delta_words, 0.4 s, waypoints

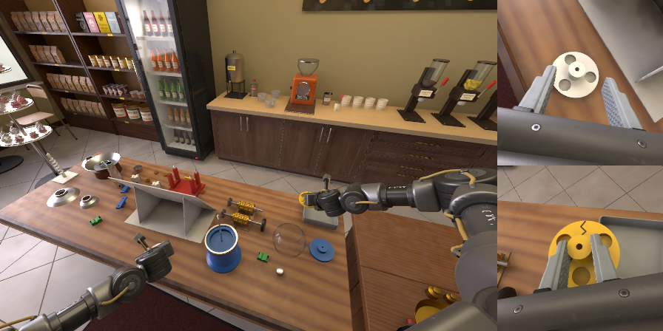R 274 632 601, -5 65 76, 100 0 6, 26. L -361 717 399, -43 68 59, 81 0 59, 56. Base. Camera 816, 0 61 79, 100 0 0

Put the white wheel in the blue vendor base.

R right 76 down 53 away 33 cw 11 close 26 L up 1 tipaway 0 B500500500
